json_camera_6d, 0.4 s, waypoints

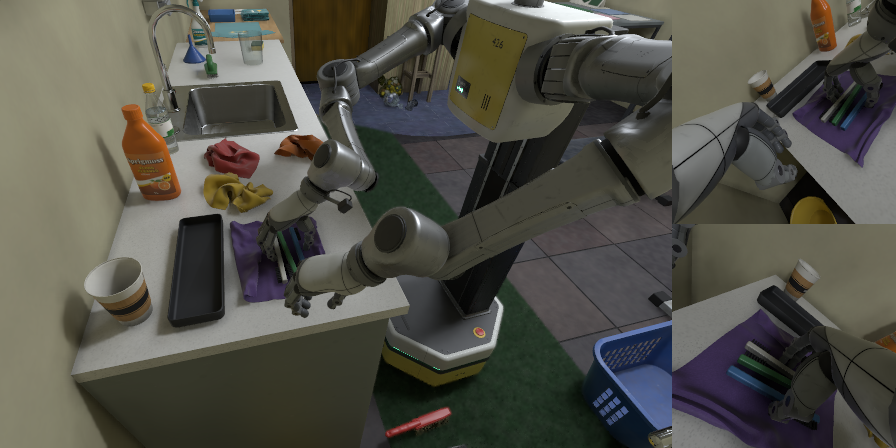R -106 60 790, -3 75 66, -96 17 -24, 63, tips 12 12 134, 25 90 136, 6 91 135, -11 91 131. L -29 134 608, -8 67 74, 99 13 -1, 27, tips 15 -29 134, 25 -72 135, 7 -73 135, -12 -73 131. Base. Camera 1505, 3 -75 -66
{"right": {"position": [-0.106, 0.060, 0.790], "rotation": [0.290, 0.637, -0.714, -0.956, 0.170, -0.237], "gripper": 0.063, "thumb": [0.012, 0.012, 0.134], "index": [0.025, 0.090, 0.136], "middle": [0.006, 0.091, 0.135], "ring": [-0.011, 0.091, 0.131]}, "left": {"position": [-0.029, 0.134, 0.608], "rotation": [0.100, -0.734, 0.672, 0.992, 0.126, -0.010], "gripper": 0.027, "thumb": [0.015, -0.029, 0.134], "index": [0.025, -0.072, 0.135], "middle": [0.007, -0.073, 0.135], "ring": [-0.012, -0.073, 0.131]}, "base": [0.000, 0.000, 0.000]}

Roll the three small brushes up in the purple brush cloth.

{"right": {"position": [-0.103, 0.060, 0.791], "rotation": [0.290, 0.637, -0.714, -0.956, 0.170, -0.237], "gripper": 0.043, "thumb": [0.013, 0.021, 0.134], "index": [0.025, 0.081, 0.136], "middle": [0.006, 0.081, 0.135], "ring": [-0.011, 0.083, 0.131]}, "left": {"position": [-0.029, 0.134, 0.608], "rotation": [0.100, -0.734, 0.672, 0.992, 0.126, -0.010], "gripper": 0.027, "thumb": [0.015, -0.029, 0.134], "index": [0.025, -0.072, 0.135], "middle": [0.007, -0.073, 0.136], "ring": [-0.012, -0.073, 0.131]}, "base": [0.000, 0.000, 0.000]}
